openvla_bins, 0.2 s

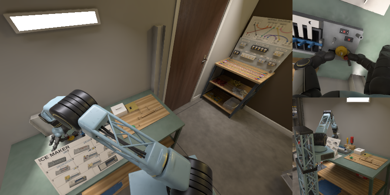R -603 312 890, -1 73 69, -72 47 -51, 35, tips 0 -30 158, 30 121 160, 0 28 160, -30 124 158. Base. Camera 928, 0 -73 -69

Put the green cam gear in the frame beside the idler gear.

128 124 124 128 128 128 59 128 128 128 128 128 128 128 128 128 128 128 128 128 128 128
